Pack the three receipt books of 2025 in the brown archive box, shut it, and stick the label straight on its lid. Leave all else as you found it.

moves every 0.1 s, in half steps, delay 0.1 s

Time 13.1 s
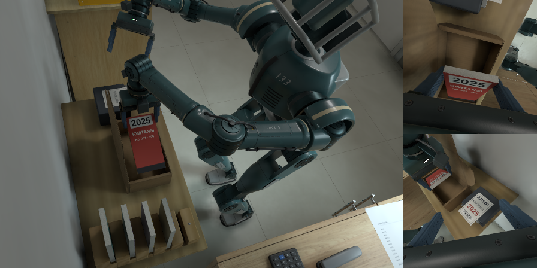C556 R470704452483564425402500522110e524712534 L486730401506598484594500533090e542675364

L488578501
L492568508
L494560513
L494554513
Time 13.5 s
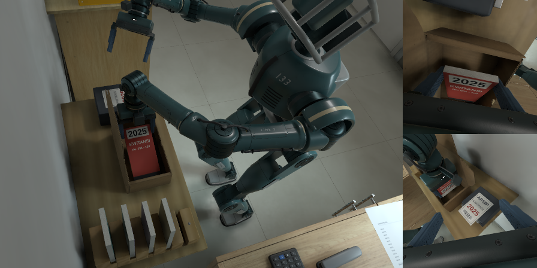C556 R470704452483564425402500522110e524712534 L484745402506598483594500533090e541683368

L495552511
L497544507
L498536505
L498530504504500502510
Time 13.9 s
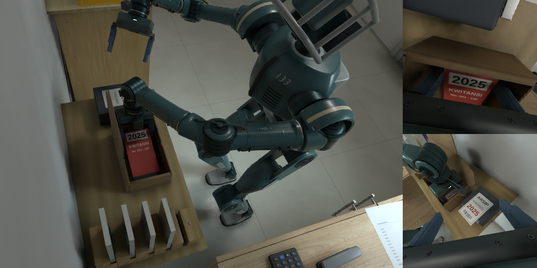C556 R470704452483564425402500522110e524712534 L484754404506598482594500533090e541688371

L499520502504500502509
hold
hold
hold
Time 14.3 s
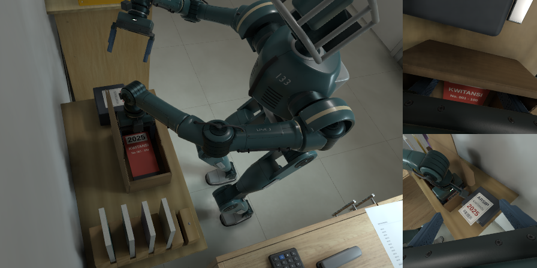C556 R470704452483564425402500522110e524712534 L483757404506599484594500533099e541689371

hold
L500480500
L500456500
L500424500
L503402499500500500511
